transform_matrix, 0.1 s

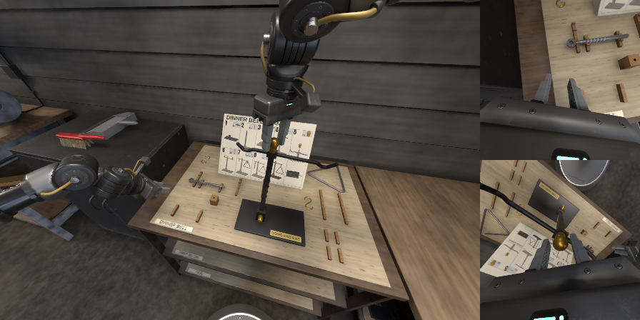R 466 -85 1163, -1 1 -100, -54 84 1, 39. L 554 315 879, 55 -25 -80, -55 -83 -12, 32. Base. Head 0 41. Camera 134 0 1396, 75 0 -66, 0 -100 0
right matrix: -0.844 -0.537 -0.007 0.466 -0.537 0.844 0.006 -0.085 0.002 0.009 -1.000 1.163; gripper: 0.039
left matrix: 0.629 -0.549 0.551 0.554 -0.504 -0.827 -0.249 0.315 0.592 -0.120 -0.797 0.879; gripper: 0.032
base: 0.000 0.000 0.000
head: -0.001 0.719

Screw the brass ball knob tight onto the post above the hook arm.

right matrix: -0.530 -0.848 0.000 0.465 -0.848 0.530 0.004 -0.085 -0.003 0.003 -1.000 1.163
left matrix: 0.629 -0.549 0.550 0.554 -0.504 -0.827 -0.249 0.315 0.592 -0.120 -0.797 0.879
